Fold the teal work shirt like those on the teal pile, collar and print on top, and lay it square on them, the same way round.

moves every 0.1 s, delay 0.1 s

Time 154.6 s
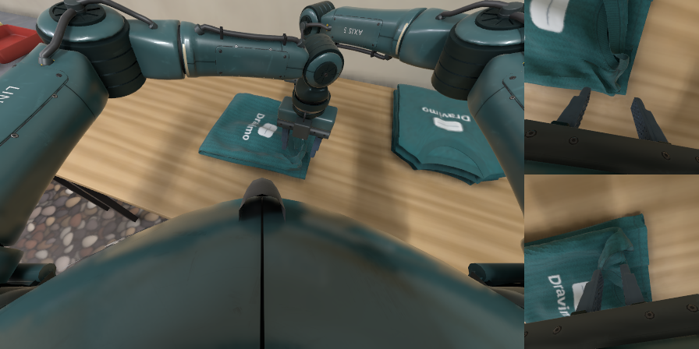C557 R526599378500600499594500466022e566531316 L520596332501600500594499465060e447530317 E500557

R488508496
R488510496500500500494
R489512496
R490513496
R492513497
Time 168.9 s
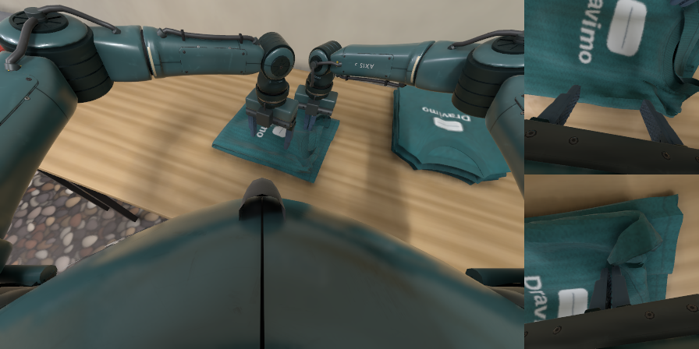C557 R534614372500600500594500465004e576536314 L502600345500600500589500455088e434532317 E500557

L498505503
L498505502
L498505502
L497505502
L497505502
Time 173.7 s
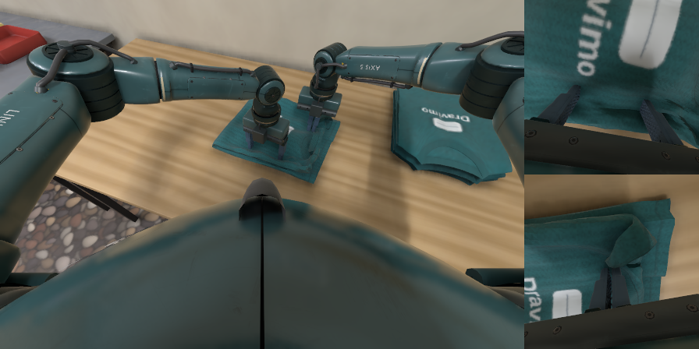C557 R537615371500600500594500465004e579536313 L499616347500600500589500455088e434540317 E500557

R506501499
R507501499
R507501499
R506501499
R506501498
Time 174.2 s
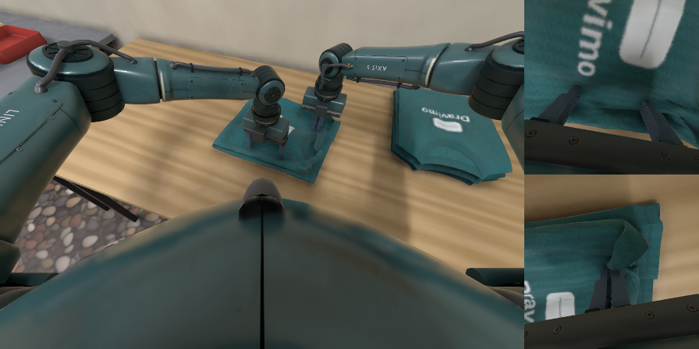C557 R540615371500600500594500465004e581536312 L499616347500600500589500455088e434540317 E500557

R506501498
R506501498
R506501499500499499500
R507501499
R507501499
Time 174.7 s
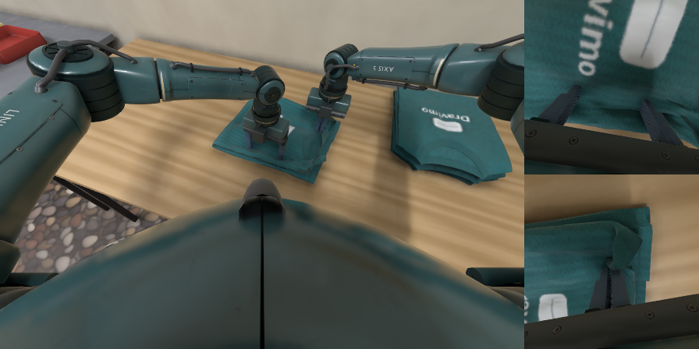C557 R543615370500600501594500466004e584536312 L499616347500600500589500455088e434540317 E500557

R507501498
R506501498
R506501499
R506501499
R506502498
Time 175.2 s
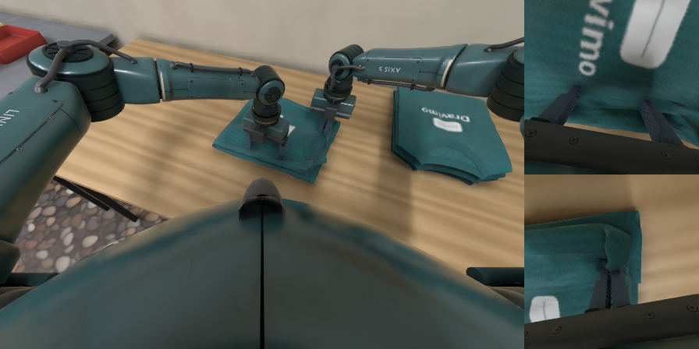C557 R546615369500600501594500466004e586535310 L499616347500600500589500455088e434540317 E500557

R506502498
R506501498
R506501499e502496500
R505501499
R502501500
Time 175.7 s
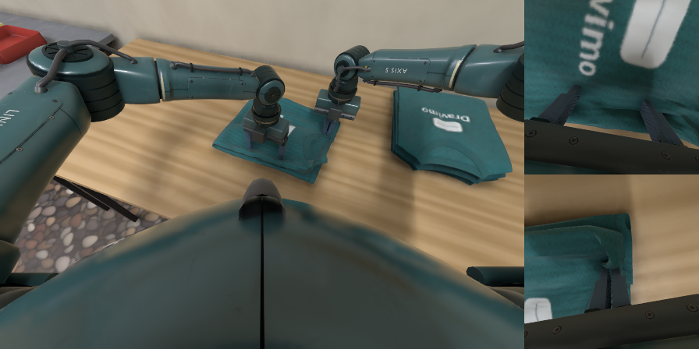C557 R549615368500600501594500466004e588534309 L499616347500600500589500455088e434540317 E500557

hold
hold
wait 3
R502501500
R504501499
R506501499
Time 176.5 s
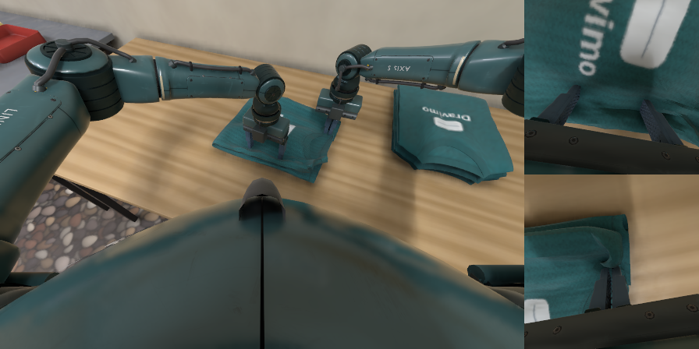C557 R550614368500600500594500466004e589533309 L499615347500600500589500455088e434540317 E500557

R506501499499500500500
R506501498
R506502498
R506502498500501500500 L500502500
R506501499
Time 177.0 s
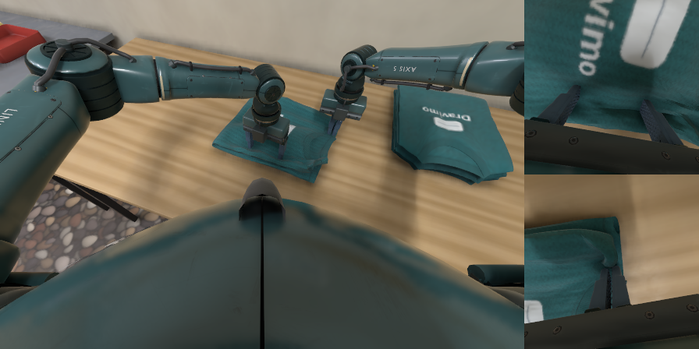C557 R552614367500600500594500466004e591533308 L499615347500600500589500455088e434540317 E500557

R506501499
R506501498 L500503500
R506501498
R506501498 L500502500
R506501498
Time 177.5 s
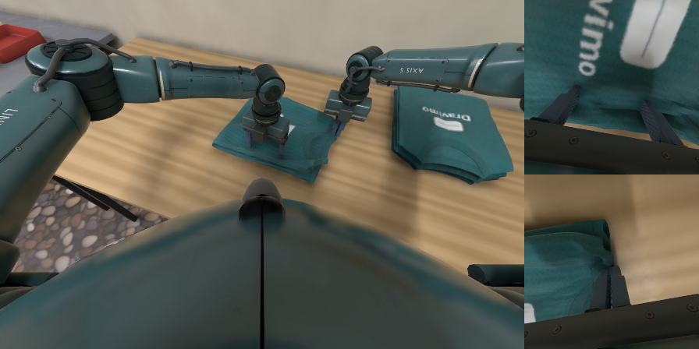C557 R556614366500600500594500465004e594533307 L499615347500600500589500455088e434540317 E500557

R505501498 L500503500
R505501498
R506501499 L500502500
R506502499
R506502498
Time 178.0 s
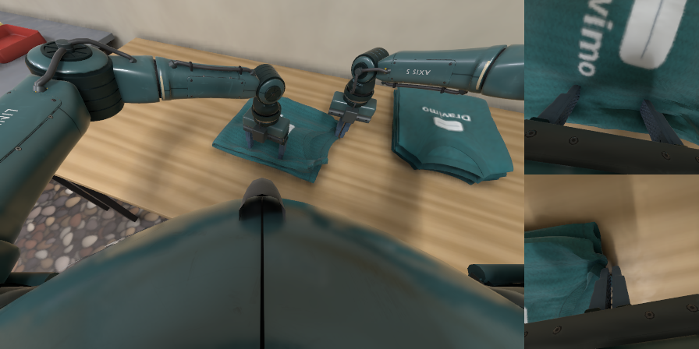C557 R558615365500600500594500465004e595533306 L499615347500600500589500455088e434540317 E500557

R505502497
R505501498
R506500499
R506500498
R506501498
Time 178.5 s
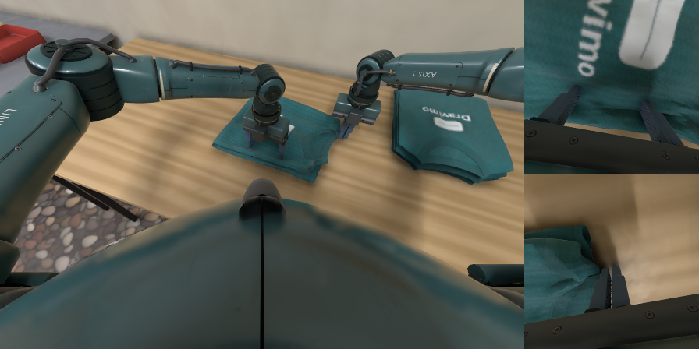C557 R561615364500600500594500465004e597533304 L499615347500600500589500455088e434540317 E500557

R505501498
R506500498
R506500498
R506500498
R505500498
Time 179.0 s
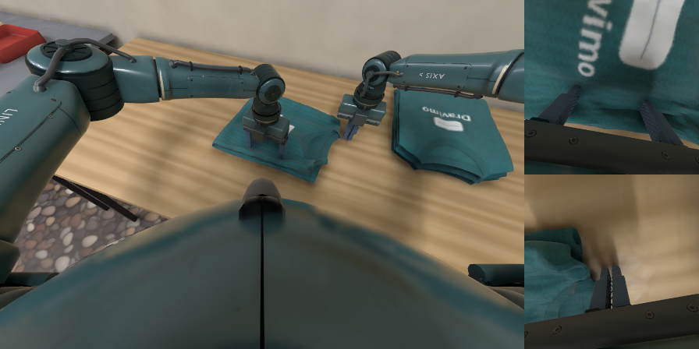C557 R564615362500600500594500465004e600533302 L499615347500600500589500455088e433540317 E500557

R505499498
R505498498
R506498498
R504497499
R502496499
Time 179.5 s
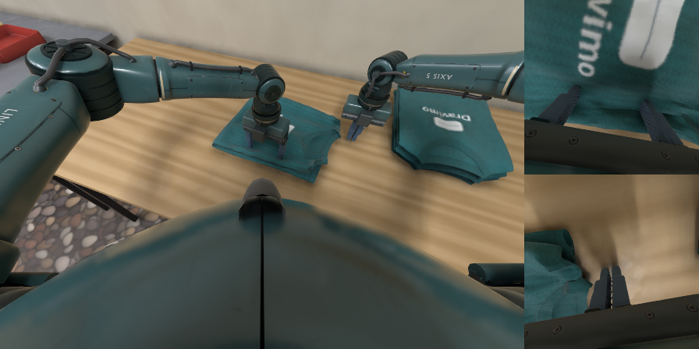C557 R567615361500600500594500465004e602532301 L499615347500600500589500455088e433540317 E500557

R500495499
R500495499
R500495499
R500495499
R500494499
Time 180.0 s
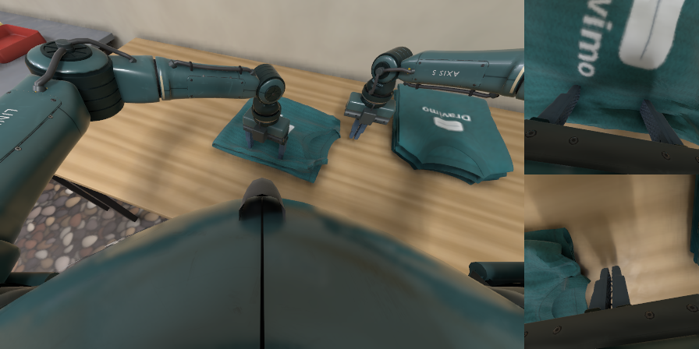C557 R567612361500600500594500465004e603531300 L499615347500600500589500455088e433540317 E500557

R499494500
R499494500
R499494499
R500494499
R500495499
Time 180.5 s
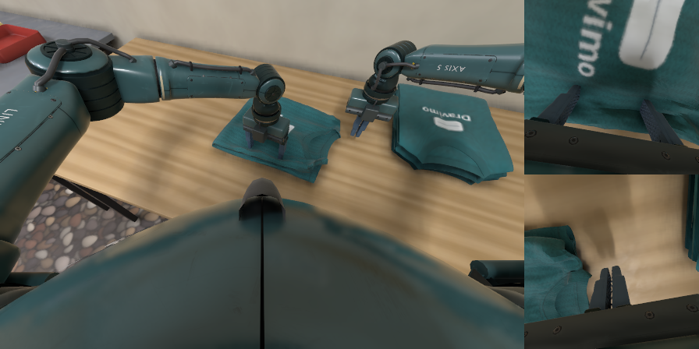C557 R567609360500600500594500465004e604529299 L499615347500600500589500455088e434540317 E500557

R500495499
R499495499
R499494499
R499494499
R500494499
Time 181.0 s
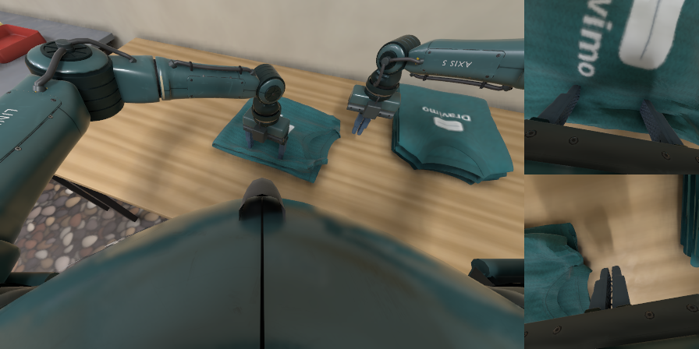C557 R567606359500600500594500465004e604528299 L499615347500600500589500455088e434540317 E500557

R499495498
R499495498
R498495499
R497496499
R496496499
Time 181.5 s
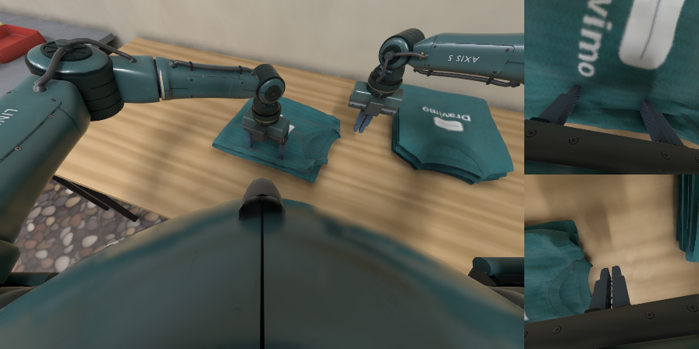C557 R566603359500600500594500465004e605527298 L499615347500600500589500455088e434540317 E500557

R496496499
R495496499
R495497499
R495498499
R495498499
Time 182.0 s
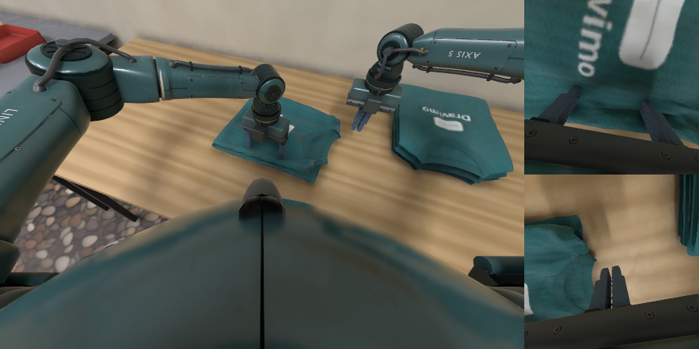C557 R564601358500600500594500465004e605526298 L499615347500600500589500455088e434540317 E500557

R495498500
R495497500
R495498500
R495498499
R496499500
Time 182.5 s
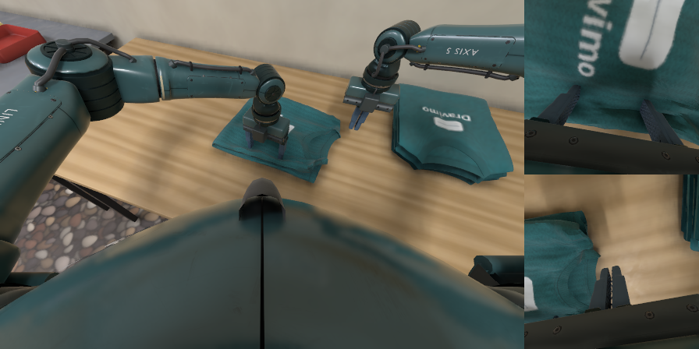C557 R561599358500600500594500465004e604525299 L499615347500600500589500455088e434540317 E500557

R497499500
hold
R500500500
hold
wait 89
R495500504500501500508
